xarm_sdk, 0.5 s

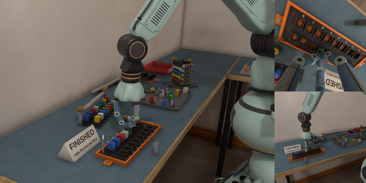R 345 359 51, 1 1 -100, -1 100 1, 0, tips 0 -7 146, 6 3 146, -5 3 147. Base. Camera -42 1104 465, 41 -85 -34, -89 -45 5
arm.set_servo_cartesian([345.5, 359.0, 50.7, 179.3, 0.5, -179.4])
arm.set_gripper_position(0)
arm.move_thumb(0.0, -6.8, 146.2)
arm.move_index(6.0, 2.6, 146.3)
arm.move_middle(-4.7, 2.7, 146.5)
base.move(0.0, 0.0, 0.0)

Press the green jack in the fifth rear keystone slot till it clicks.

arm.set_servo_cartesian([344.5, 358.3, 47.3, 179.5, 0.2, -179.4])
arm.set_gripper_position(207)
arm.move_thumb(0.0, 16.5, 130.2)
arm.move_index(-23.3, -13.6, 120.5)
arm.move_middle(25.1, -14.4, 120.0)
